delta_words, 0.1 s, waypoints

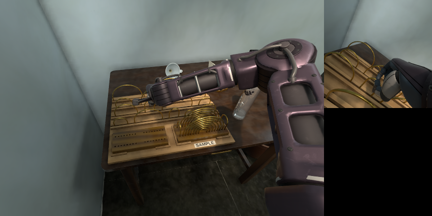R -50 423 446, -16 97 18, -17 -20 96, 0, tips 14 34 90, 16 44 91, 5 37 53, -8 34 48, -18 34 44. Base. Head -12 46. Camera 1245, 0 72 70, 100 0 0

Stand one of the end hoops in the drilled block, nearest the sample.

R up 41 tipaway 0t502510494i502492495m500500499r500500500l500500500 B500500500 E500500
